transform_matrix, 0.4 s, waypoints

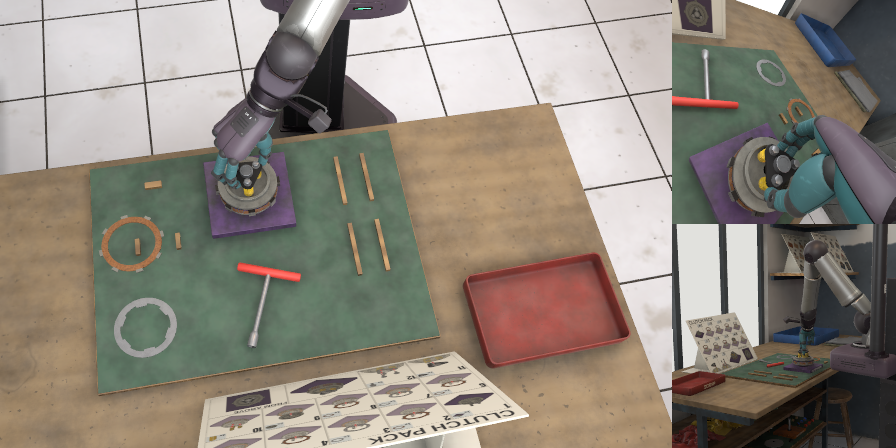R 475 -112 925, 0 0 -100, 64 -77 0, 46, tips 15 15 125, 23 77 126, 7 77 125, -10 43 56, -22 42 51. Base. Camera 1056 -9 1949, -42 4 -90, 0 100 4
matrix: 0.766 0.643 -0.003 0.475 0.643 -0.766 0.001 -0.112 -0.002 -0.003 -1.000 0.925; gripper: 0.046; thumb: 0.015 0.015 0.125; index: 0.023 0.077 0.126; middle: 0.007 0.077 0.125; ring: -0.010 0.043 0.056; little: -0.022 0.042 0.051
base: 0.000 0.000 0.000

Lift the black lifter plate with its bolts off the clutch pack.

matrix: 0.756 0.655 -0.003 0.475 0.655 -0.756 0.003 -0.112 0.000 -0.004 -1.000 0.929; gripper: 0.032; thumb: 0.016 0.029 0.123; index: 0.023 0.069 0.125; middle: 0.006 0.070 0.124; ring: -0.011 0.043 0.055
